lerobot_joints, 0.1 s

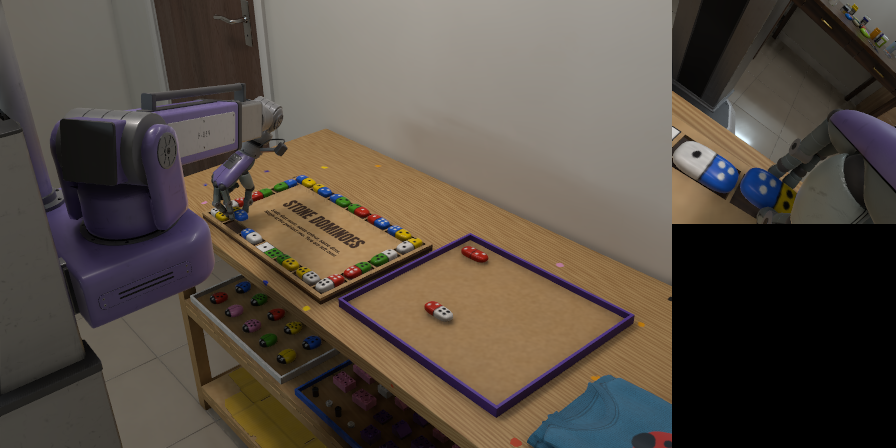R joints -35 74 103 22 -103 -143, 395 313 61, 0 -1 -100, -100 4 0, 24, tips 15 25 122, 24 63 123, 6 64 123, -8 29 65, -17 31 57. Torso joints 688. Base. Camera -303 -1089 883, 50 72 -49, 80 -60 -6
{"j1.pos": -35.4, "j2.pos": 73.5, "j3.pos": 102.5, "j4.pos": 21.7, "j5.pos": -103.3, "j6.pos": -142.9, "grip.pos": 26, "thumb_x.pos": 15.4, "thumb_y.pos": 24.9, "thumb_z.pos": 122.2, "index_x.pos": 24.0, "index_y.pos": 63.5, "index_z.pos": 123.0, "middle_x.pos": 6.3, "middle_y.pos": 64.3, "middle_z.pos": 122.5, "ring_x.pos": -7.6, "ring_y.pos": 28.9, "ring_z.pos": 64.5, "little_x.pos": -17.0, "little_y.pos": 31.3, "little_z.pos": 56.9, "t1.pos": 688.0, "forward.pos": 0.0, "left.pos": 0.0, "turn_left.pos": 0.0}

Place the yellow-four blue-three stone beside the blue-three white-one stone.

{"j1.pos": -36.7, "j2.pos": 73.4, "j3.pos": 107.1, "j4.pos": 21.7, "j5.pos": -103.8, "j6.pos": -144.1, "grip.pos": 10, "thumb_x.pos": 16.2, "thumb_y.pos": 37.7, "thumb_z.pos": 118.7, "index_x.pos": 22.9, "index_y.pos": 56.8, "index_z.pos": 121.1, "middle_x.pos": 6.4, "middle_y.pos": 58.5, "middle_z.pos": 120.5, "ring_x.pos": -7.8, "ring_y.pos": 28.7, "ring_z.pos": 64.0, "little_x.pos": -16.6, "little_y.pos": 31.3, "little_z.pos": 57.5, "t1.pos": 688.0, "forward.pos": 0.0, "left.pos": 0.0, "turn_left.pos": 0.0}
